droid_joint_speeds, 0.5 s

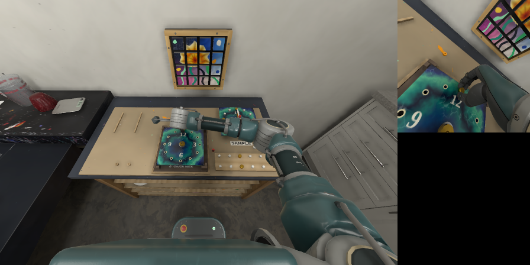R joints 65 15 -87 91 29 -79 81, 565 85 873, 0 0 -100, 100 0 0, 9, tips 15 34 124, 24 56 126, 7 59 126, -10 43 56, -22 42 51. Torso joints 730. Base. Head 0 54. Camera 127 -2 1442, 59 0 -81, 0 -100 0

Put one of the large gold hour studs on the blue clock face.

[-0.01, 0.00, 0.00, -0.01, -0.01, 0.01, 0.00, 0.87, -0.001, -0.038, 0.012, 0.004, 0.018, 0.005, 0.002, 0.024, 0.009, 0.000, 0.000, 0.000, 0.000, 0.000, 0.000, 0.000, 0.000, 0.000, 0.000, 0.00, 0.00]
